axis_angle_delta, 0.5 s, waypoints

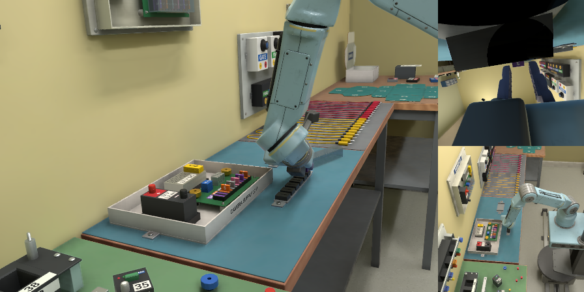R 488 -31 30, -2 -83 -56, 100 -1 -3, 28. Base. Camera 230 855 342, 47 -84 -27, -88 -47 -6

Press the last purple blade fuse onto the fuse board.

position: 0.0 -0.2 1.5; rotation: 1.00 -0.04 0.00 14.8
